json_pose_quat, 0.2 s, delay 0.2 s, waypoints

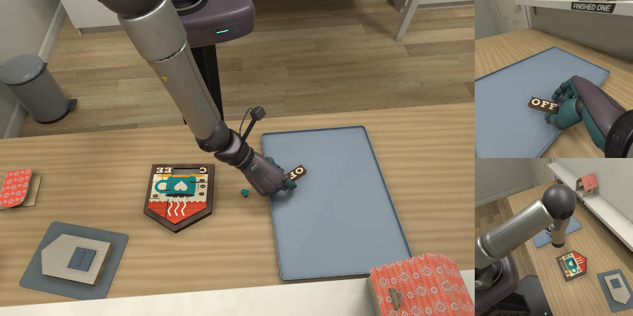R 465 183 28, -22 55 -81, 93 38 0, 20, tips 14 23 124, 15 72 125, 7 44 65, -10 41 57, -22 40 52. Base. Camera 856 9 750, -55 7 -83, 19 98 -4
{"arm": {"position": [0.465, 0.183, 0.028], "rotation": [0.258, -0.531, -0.789, -0.173], "gripper": 0.020, "thumb": [0.014, 0.023, 0.124], "index": [0.015, 0.072, 0.125], "middle": [0.007, 0.044, 0.065], "ring": [-0.010, 0.041, 0.057], "little": [-0.022, 0.040, 0.052]}, "base": [0.000, 0.000, 0.000]}

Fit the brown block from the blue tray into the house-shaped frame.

{"arm": {"position": [0.465, 0.183, 0.056], "gripper": 0.022, "thumb": [0.014, 0.021, 0.124], "index": [0.015, 0.074, 0.125], "middle": [0.007, 0.044, 0.073], "ring": [-0.010, 0.040, 0.062], "little": [-0.021, 0.039, 0.058]}}
